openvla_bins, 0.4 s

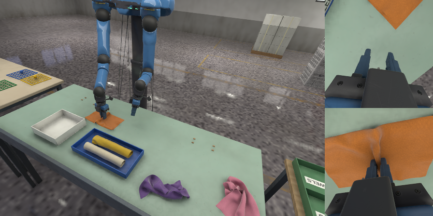R -457 70 1227, -8 81 58, -89 -32 33, 12. L -214 31 1155, -30 82 49, -9 -53 84, 39. Base. Camera 824, 8 -81 -58

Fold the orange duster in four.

129 115 119 128 128 128 20 128 128 128 128 128 128 105 128 128 128
